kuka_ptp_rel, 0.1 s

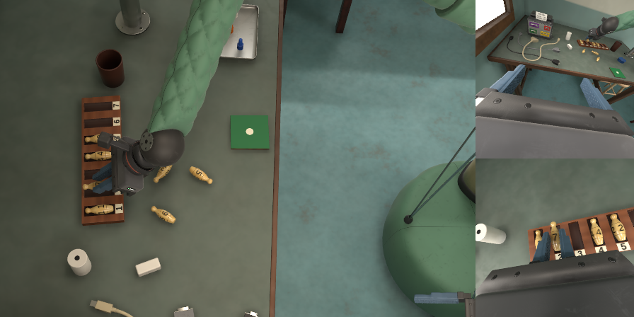R joints -44 122 12 95 -125 44 98, 821 -741 59, 49 -49 -72, -70 -71 0, 18. L joints 38 22 -32 127 -131 68 6, 700 -48 207, 52 -78 -35, -83 -55 0, 110. Torso joints 566. Camera 1127 -170 1351, -37 -26 -89, -63 77 4

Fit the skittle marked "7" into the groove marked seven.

R: PTP_REL {A1 0.88, A2 -0.63, A3 -0.55, A4 0.31, A5 -0.14, A6 0.04, A7 -0.50}
R: GRIP(12.6)
